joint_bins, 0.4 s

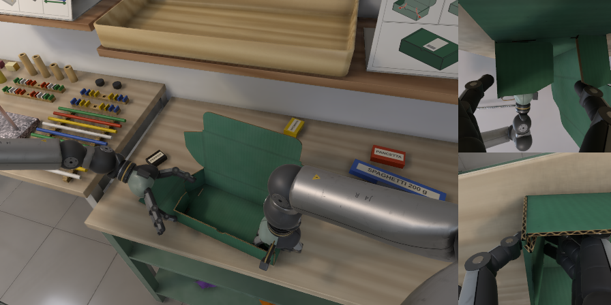R joints 104 39 -118 118 -64 -8 80, 485 -175 27, 15 3 -99, 6 100 3, 17, tips 0 -16 143, 23 21 147, 0 19 146, -23 17 146. L joints 87 59 -119 103 -8 34 -41, 513 107 64, 5 -90 -43, 99 -1 15, 104, tips 0 62 145, 23 -102 130, 0 -60 147, -23 -102 130. Torso joints 694. Base. Camera 142 -216 763, 61 27 -75, 35 -93 -6

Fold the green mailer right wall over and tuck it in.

129 123 128 127 123 128 136 6 128 116 133 128 137 132 128 137 132 128 134 130 128 128 128 128 128 128 128 210 128 128 128 128 128 128 128 128 128 128 128 128 128 128 128 128
